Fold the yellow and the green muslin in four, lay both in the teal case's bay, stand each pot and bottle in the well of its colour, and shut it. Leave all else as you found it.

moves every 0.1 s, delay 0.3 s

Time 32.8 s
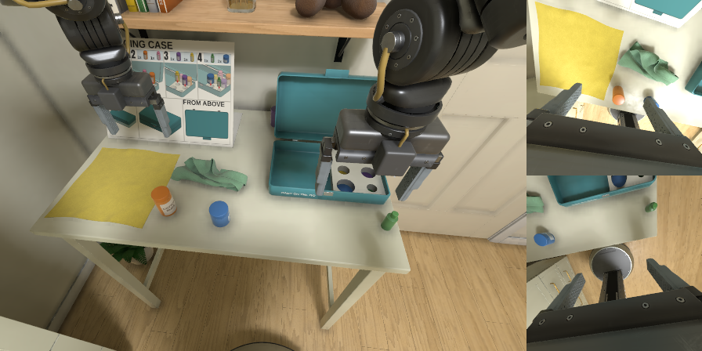C549 R543575305500600500600500494110e590470273 L438589354500600500600500494110e402505306 E505549

hold
R500499500 L500499500
R500496500e500496500 L500496500e500496500
R500491500e500491500 L500491500e500491500
R500487500e500486500 L500486500e500486500
R500483499e500483501 L500483499e500483500
R500479499e500479500 L500479499e500480500
R500476500e501477498 L500476500e500477500
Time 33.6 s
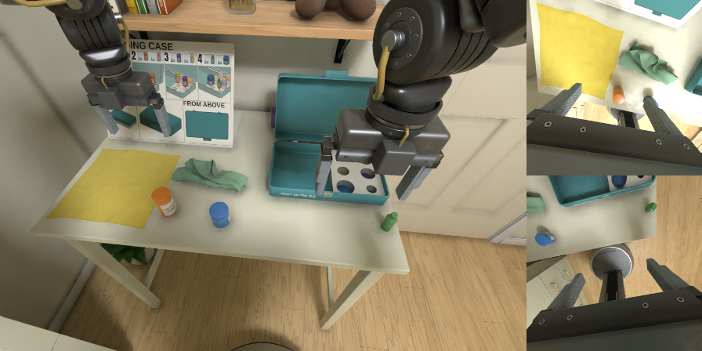C549 R543575305500600500600500494110e590469273 L438589355500600500600500494110e402504306 E505549

R501474500e501477497 L500474500e501476499
R500475500e501478498 L500475500e501477499
R500478500e501479499 L501478500e500479500
R500479500e500479500 L500479500e500479500
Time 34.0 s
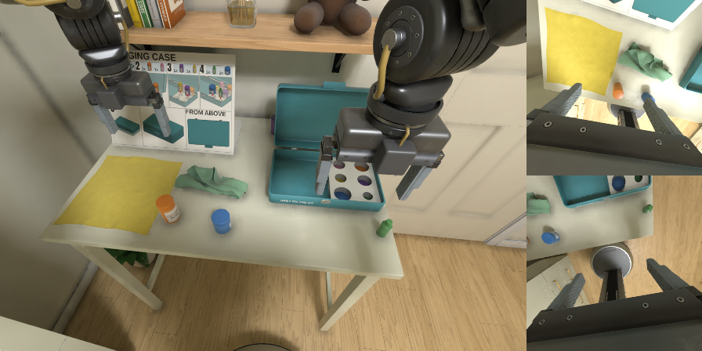C549 R543575305500600500600500494110e590470272 L438588354500600500600500494110e402505306 E505549

R500479500e500479500 L500479500e500479500
R500480500e500479501 L500479500e500479500
R500479500e500479501 L500479500e500479500
R500478499e500478500 L500478500e500479500
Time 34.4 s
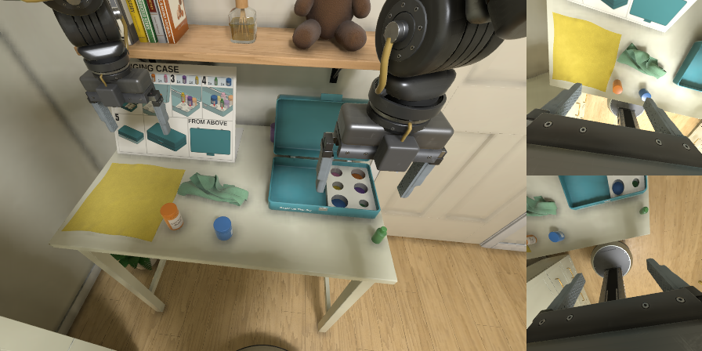C549 R543574305500600500600500494110e590469272 L438587355500600500600500494110e402504306 E505549

R500479500e500478500 L500479500e500479500
R500480500e500479501 L500480500e500479500
R500479500e500479500 L500479499e500479500
R500478500e500479500 L500478500e500479500
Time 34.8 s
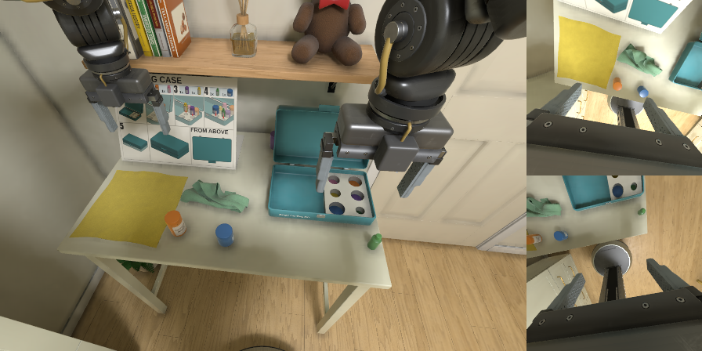C549 R543574305500600500600500494110e590468272 L438587355500600500600500494110e402503306 E505549

R501479500e500479500 L500479500e500479500
R501479499e500479500 L500479500e500479500
R500479499e500479500 L500479500e500479500
R500479500e500479500 L500478500e500479500
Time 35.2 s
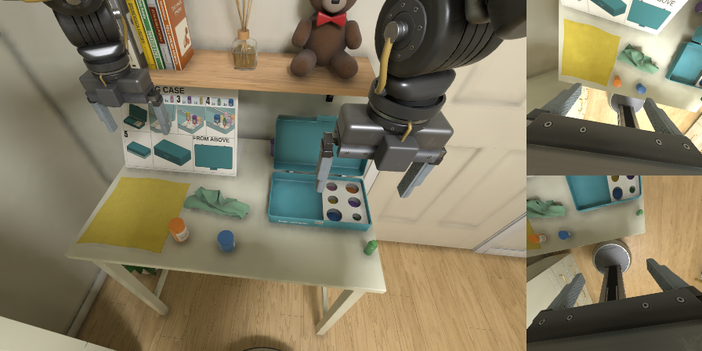C549 R543574305500600500600500494110e590469272 L438587354500600500600500494110e402504306 E505549

R500480500e500480501 L500480499e500480500
R500479500e500479500 L500479500e500479500
R500479500e500479500 L500479500e500479500
R500480500e500479500 L501479500e500479500
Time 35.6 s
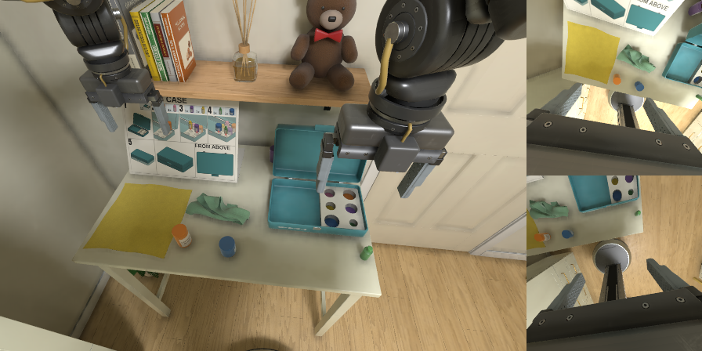C549 R544574305500600500600500494110e590468272 L438587355500600500600500494110e402503306 E505549

R500479500e500479500 L501479499e500479500
R500479500e500479500 L500479500e500479500
R500479500e500479500 L500479500e500479500
R500480499e500479501 L500480500e500480500
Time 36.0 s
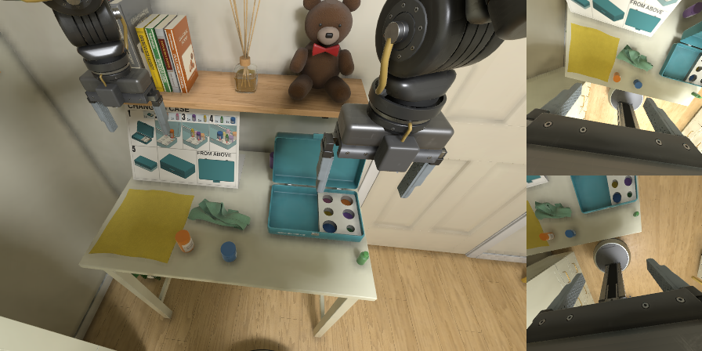C549 R544574305500600500600500494110e590468272 L438587355500600500600500494110e402503306 E505549

R500479499e500479501 L500479500e500479500
R500480500e500479501 L500480500e499479500
R500483500e499480503 L500483499e499481501
R500488500e498484503 L500488499e499485501
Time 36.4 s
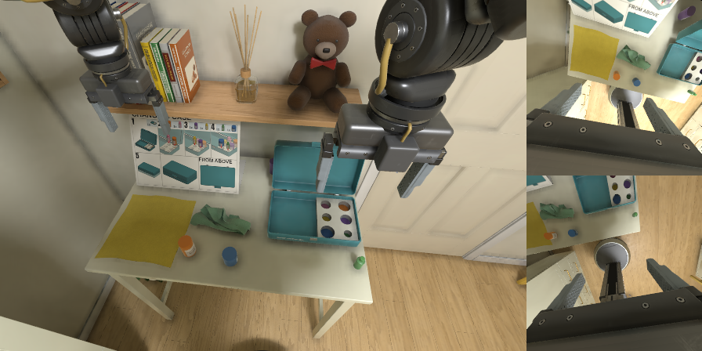C549 R543574305500600500600500494110e590469272 L438587355500600500600500494110e402504306 E505549

R500492500e499490502 L500492500e500491501
hold
hold
hold
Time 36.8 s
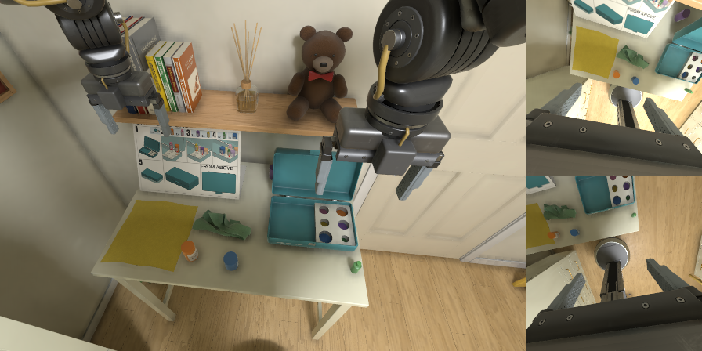C548 R543575305500600500600500494110e589470273 L438589354500600500600500494110e402505306 E505549

hold
hold
hold
R498501500500501501500
R495503500500501502500
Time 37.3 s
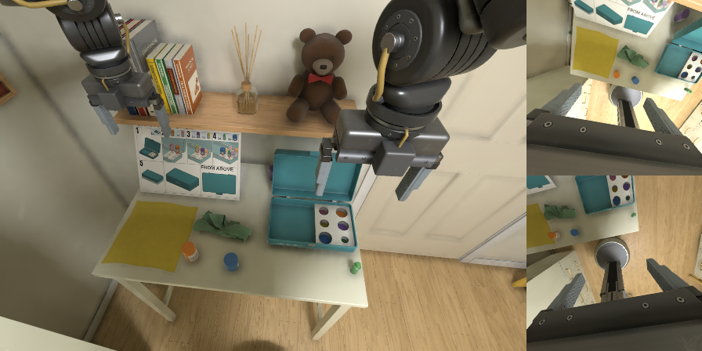C549 R543575305500600500600500494110e590470273 L438589354500600500600500494110e402505306 E505549

R492506500499502503500
R488508499499503505500
R485509499499504506500e508511516
R482510498498505507500e510514519
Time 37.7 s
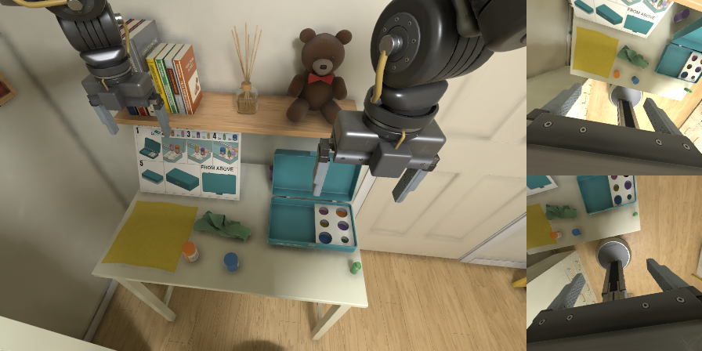C549 R542576305498600500600502493110e590471274 L438589354500600500600500494110e402505306 E505549

R479512498497506509500e510516521
R476512497497507511500e510518522
R474512496496508512500e511521524
R471511495495510513500e512525525
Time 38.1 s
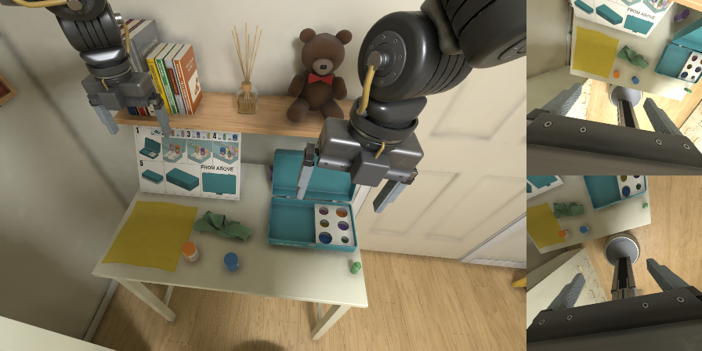C549 R535581304489599497599510487110e592475280 L438589354500600500600500494110e402505306 E505549

R468510494494512514500e513529527
R467508494493513515500e514532527
R465506494491515517500e515536527
R465503493488516518500e516540526
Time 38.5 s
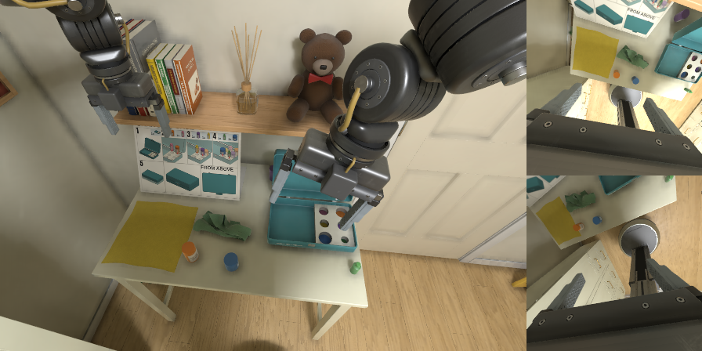C549 R524586302471596493593526473110e596484290 L438589354500600500600500494110e402505306 E505549

R465499494486518518500e517543525
R465495496485521519500e517547524
R467492498482523520500e518551521
R469489501480524521500e518555518
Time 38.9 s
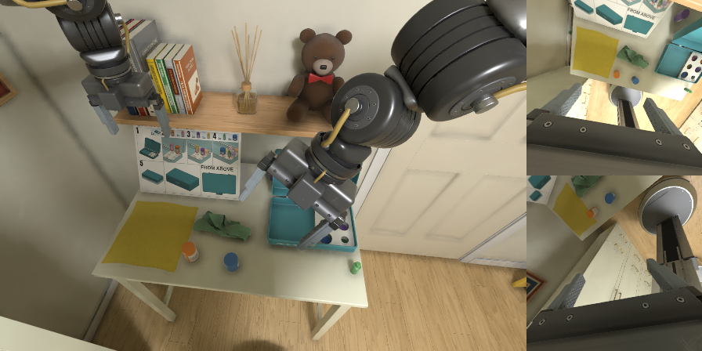C549 R507588299445583488573540444110e603503304 L438589354500600500600500494110e402505306 E505549

R473486505477525521500e519559515
R478484510475526521500e518559511
R484483515472527521500e518561506
R490483520470528522500e518563501
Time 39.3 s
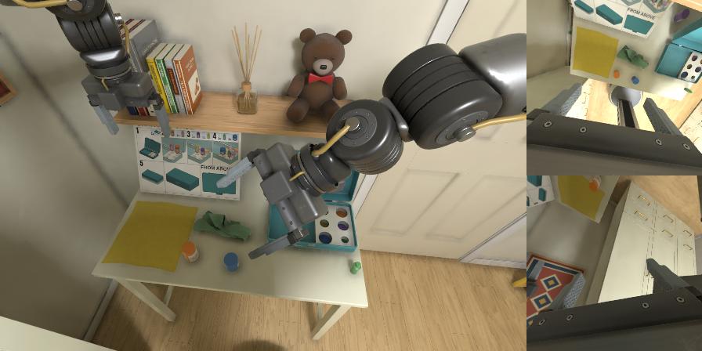C549 R495584299423563490541537417110e608519311 L438589354500600500600500494110e402505306 E505549

R497485525468529522500e519564497
R504487530467529522500e516564491
R512492533466529522500e516564486
R520498536465530523500e517562481
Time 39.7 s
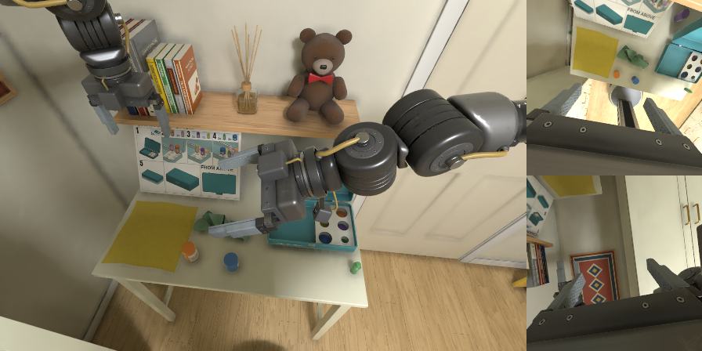C549 R489577306407536504497502400110e615544314 L438589354500600500600500494110e402505306 E505549

R528505538464530523500e516559476
R535510538464530523500e515555472
R542518537464530524500e515554466
R547525533465531523500e514550464
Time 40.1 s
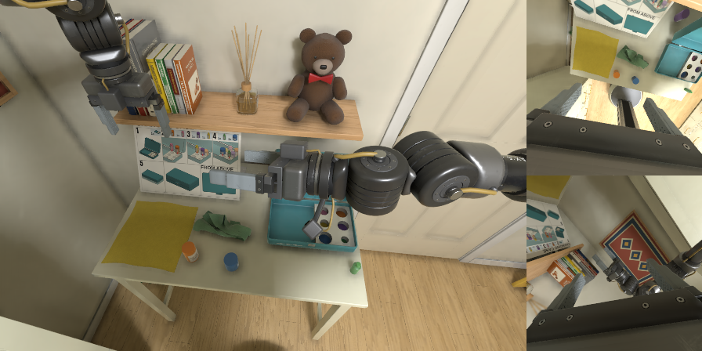C549 R495575320407515532465448422110e622570309 L438589354500600500600500494110e402505306 E505549

R553532529466531523500e513546460
R556537523468531523500e512541459
R560542517469532522500e511537457
R562544510471532521500e510532456
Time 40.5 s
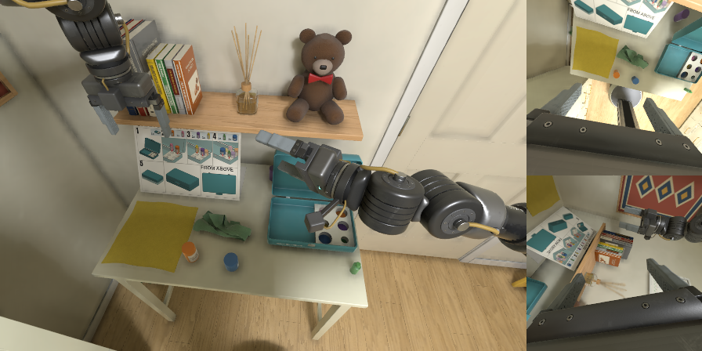C549 R513584336424513563466408479110e629592296 L438589354500600500600500494110e401505306 E505549

R563546503473532520500e510527455
R563548495475533519500e509523455
R561547488478532517500e508519456
R559545483480531515500e507515457
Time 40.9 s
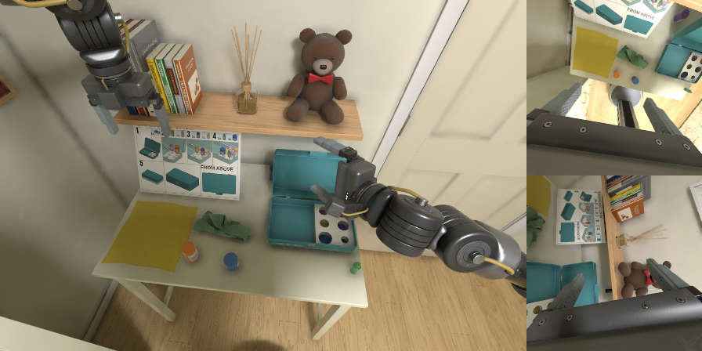C549 R542604343456531585505407536110e637609273 L438589354500600500600500494110e402505306 E505549

R558543478481531514500e506512459
R555538474483530512500e505509461
R552535471485530510500e505506463
R549531469487528508500e506502466
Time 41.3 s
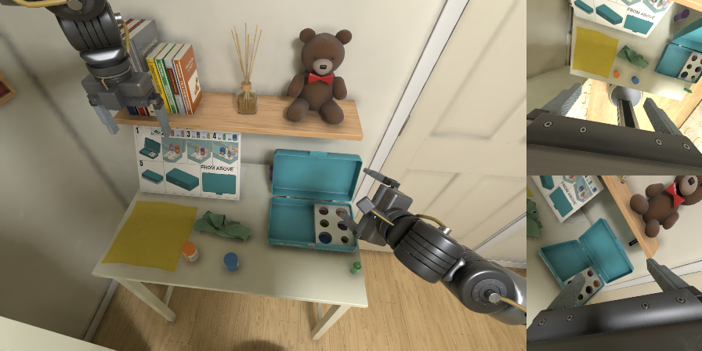C549 R564622338483549586541424551110e640614259 L438589354500600500600500494110e402505306 E505549

R545528467489527507500e506500469
R540524467491525506500e505499472
R535519469492523504500
R532516470493520503500
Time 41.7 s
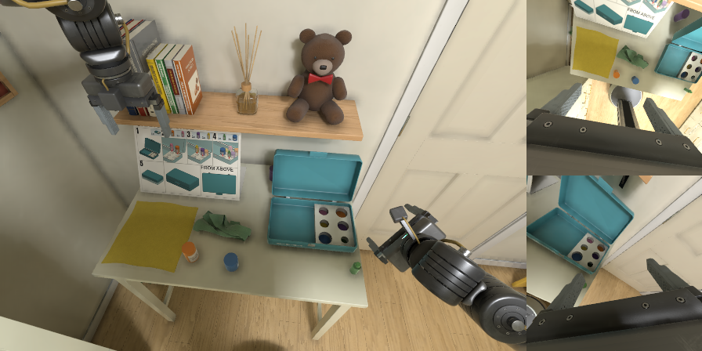C549 R586636325509566575571443542110e644616243 L438589354500600500600500494110e402505306 E505549

R528514471494518502500
R523511474495516501500e502497483
R520508478496514501500e500499485
R516506481497512501500
